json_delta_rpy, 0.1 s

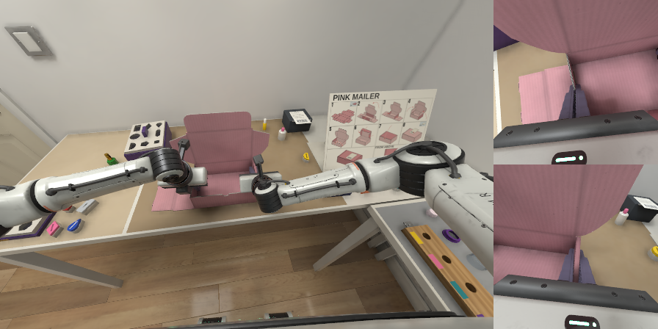R 580 -55 828, 84 6 -54, 7 -100 -1, 10. L 512 163 819, 41 2 -91, 3 -100 -1, 3. Base. Head -3 47. Camera 146 -5 1322, 68 -4 -73, -5 -100 0

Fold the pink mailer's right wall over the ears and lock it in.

{"right": {"position": {"x": 0.0, "y": 0.3, "z": 0.0}, "rotation": {"roll": 0.2, "pitch": 0.1, "yaw": 0.1}, "grip": 0.05}, "left": {"grip": 0.00}}
